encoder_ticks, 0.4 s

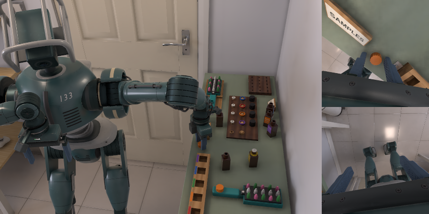R joints 107 12 -78 113 -68 97 -76, 288 20 242, 0 0 -100, 0 -100 0, 110. L joints 124 40 103 129 91 47 122, 31 519 16, 0 1 -100, 95 30 0, 42. Torso joints 373. Base. Camera 976 415 952, -79 -4 -61, 1 100 -7
3271,2181,1161,3329,1274,3154,1185,110,3455,2505,3218,3510,3078,2579,3433,42,373,0,0,2048

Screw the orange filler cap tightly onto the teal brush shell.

3271,2181,1161,3329,1274,3154,1185,110,3454,2507,3225,3510,3089,2573,3427,20,373,0,0,2048
